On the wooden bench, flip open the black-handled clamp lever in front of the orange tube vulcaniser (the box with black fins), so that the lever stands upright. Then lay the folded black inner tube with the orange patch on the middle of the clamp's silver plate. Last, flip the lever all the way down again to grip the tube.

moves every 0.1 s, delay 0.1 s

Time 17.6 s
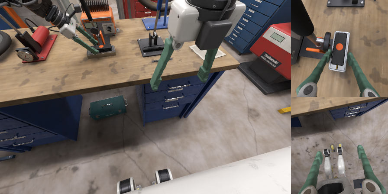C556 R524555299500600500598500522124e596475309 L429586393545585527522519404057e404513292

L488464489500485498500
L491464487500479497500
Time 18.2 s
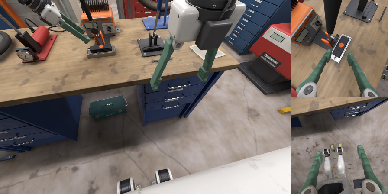C556 R524555299500600500598500522124e596475309 L425567386535583543558517420057e383501278

L504478489499474495500
L504479490499474496500
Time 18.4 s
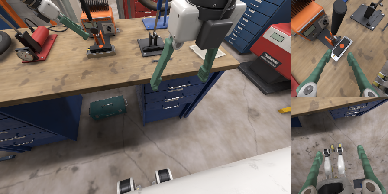C556 R524555299500600500598500522124e596474309 L425561384529582550573515433057e379499274

L504480490499474496500e503485495
L505480489499474496500
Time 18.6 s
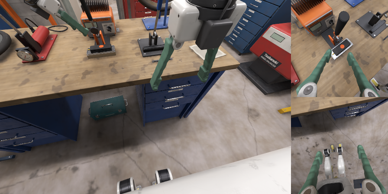C556 R524555299500600500598500522124e596474309 L426557381521581555585512449057e378497272

L505478489499474496500
L507477492499474496500
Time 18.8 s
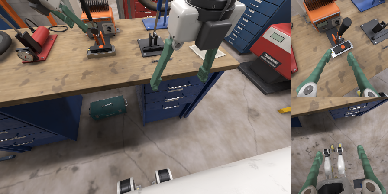C556 R524556299500600500598500522124e596475309 L427553379513581558594509467057e379493272

L510476497499474496500
L515479508499474496500e545481515
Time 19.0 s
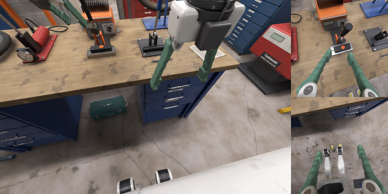C556 R524556299500600500598500522124e596475309 L428548377504581559599506485057e383490273

L517483519499475496500e557484520
L513492531500482498500
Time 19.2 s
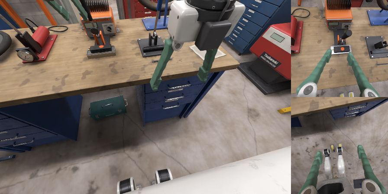C556 R524555299500600500598500522124e596475309 L431543378495581559600502505057e392486276

L507500538500491499500e550502519
L500506535500497500500e538504513
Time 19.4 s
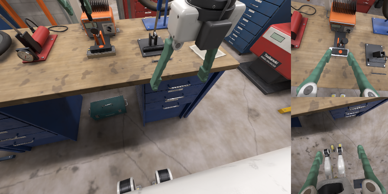C556 R524555299500600500598500522124e595475309 L434540385489581557598500519057e404484281

L497504527501500500460
L497502515501500501460
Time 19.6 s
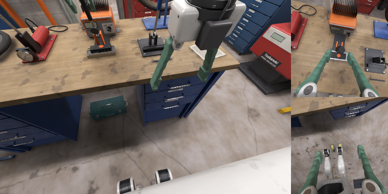C556 R524555299500600500598500522124e595474309 L435541391488582556598500522057e414485284

L498501505501500501460
L500500501501501500460
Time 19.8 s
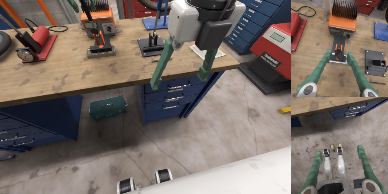C556 R524555299500600500598500522124e596475309 L434542396487582556597500522048e418486285

L499500500501500500465
L499501500500500500500
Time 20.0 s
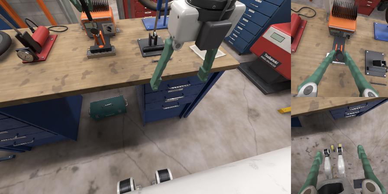C556 R524556299500600500598500522124e595475309 L434542396487581557598500522028e417487285

hold
L500500500
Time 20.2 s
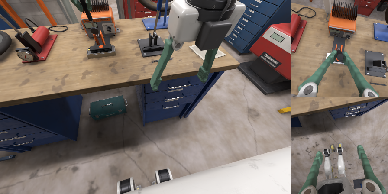C556 R524555299500600500598500522124e596475309 L434542396487581557598500522019e417487285

hold
hold
hold
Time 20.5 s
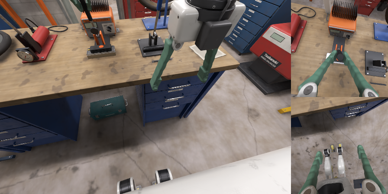C556 R524555299500600500598500522124e596475309 L434542396487581557598500522019e417487285

L501502496
L502505491499500500500
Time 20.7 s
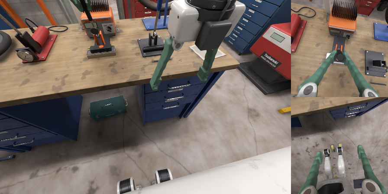C556 R524556299500600500598500522124e595475309 L434542396487581557598500522019e417487285

L504510481496500499500
L507517469494500499500
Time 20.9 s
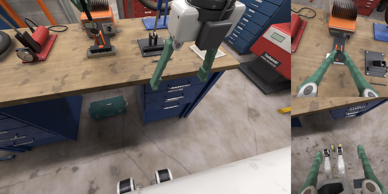C556 R524556299500600500598500522124e596475308 L434542395487581558597500522019e416486284

L508525462493500499500
L506526469493501498500e483501496
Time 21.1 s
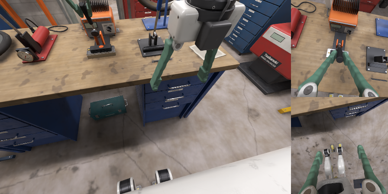C556 R524556299500600500598500522124e595475309 L435545390487583554597501522019e412486284

L506530472492500498500
L505534475492500498500
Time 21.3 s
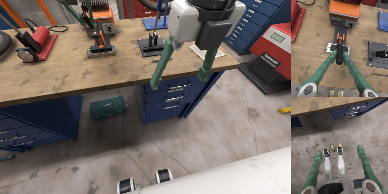C556 R524555299500600500598500522124e596475309 L437552381489586550598500522019e408486283

L504537479493500498500
L503538484493500499500
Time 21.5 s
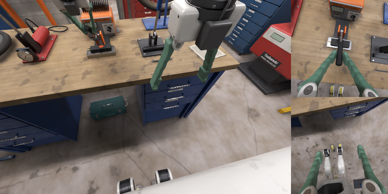C556 R524555299500600500598500522124e596475309 L438559376490588546598500522019e404488283

L502539489493500499500
L501538493494500499500
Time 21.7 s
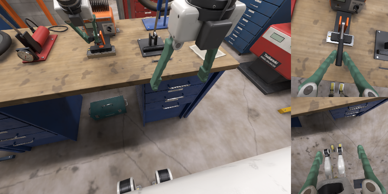C556 R524555299500600500598500522124e596475309 L439567372490591541598500522019e403492284

L500532498496500499500e500513506
L499524501496500499500
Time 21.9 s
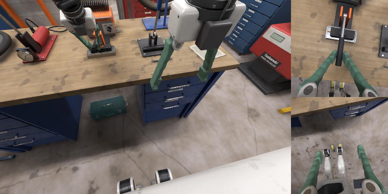C556 R524555299500600500598500522124e595475309 L440575370491592538598500522019e402496286

L499517503497500499500
L499515504498500499500
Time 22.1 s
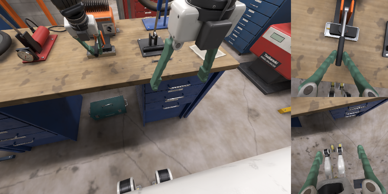C556 R524555299500600501598500522124e596475309 L440579370492593535598500522019e402498287

L499509504
L499508504
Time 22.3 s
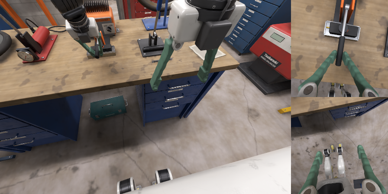C556 R524555300500600501598500522124e595475309 L440581370492594534598500522019e402499288

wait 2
L499503504500500500540
L499500503500500500540
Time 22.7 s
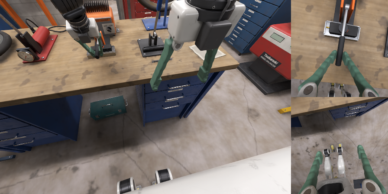C556 R524555300500600501598500522124e595475309 L440581370492594535598500522019e402500288

L499499503500500500540
L499497503500500500540
